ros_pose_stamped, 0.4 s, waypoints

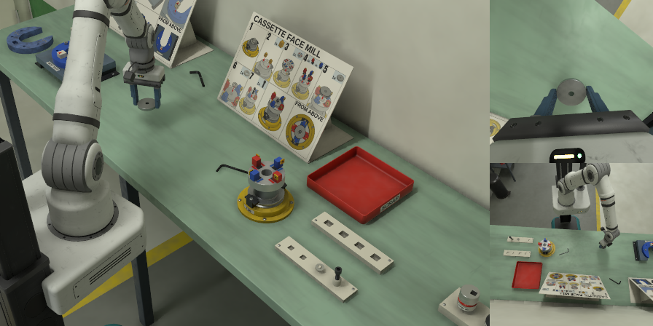R 526 264 91, 1 1 -100, -43 90 0, 57. Camera -615 -1026 1255, 60 48 -64, 63 -78 1
pose: {position: {x: 0.5258, y: 0.2636, z: 0.0913}, orientation: {x: -0.223, y: 0.975, z: 0.004, w: 0.008}}
gripper: {position: 0.0574}

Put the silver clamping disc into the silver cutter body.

pose: {position: {x: 0.5107, y: 0.1084, z: 0.1252}, orientation: {x: -0.242, y: 0.970, z: 0.000, w: 0.006}}
gripper: {position: 0.0474}
